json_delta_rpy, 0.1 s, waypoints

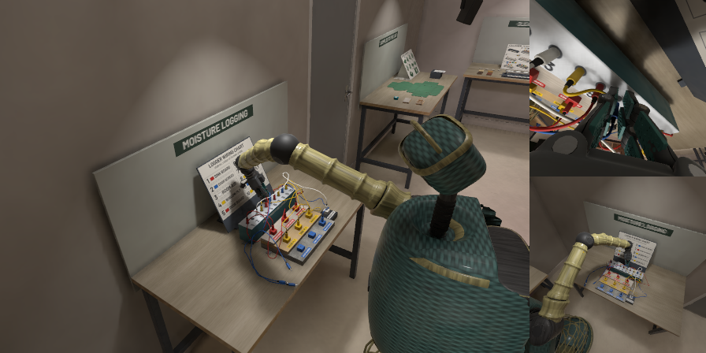R 762 -584 138, -43 -10 -90, 24 -97 0, 11. Base. Camera 228 808 1166, 31 -80 -52, -94 -33 -5

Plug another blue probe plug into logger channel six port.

{"arm": {"position": {"x": 0.0, "y": -0.2, "z": -1.3}, "rotation": {"roll": 0.7, "pitch": -0.1, "yaw": 0.0}, "grip": 0.00}}
